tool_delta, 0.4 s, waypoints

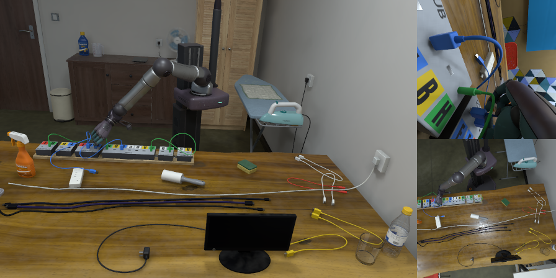R -563 815 1533, -67 74 -5, 7 0 -100, 0, tips 12 36 104, 18 56 109, 7 45 63, -10 43 56, -22 42 51. Base. Camera 1647, 3 43 90, 100 -7 0

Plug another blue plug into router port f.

R509498507500501499501t506513494i504483489m500499500r500499501l501499501 B501500500
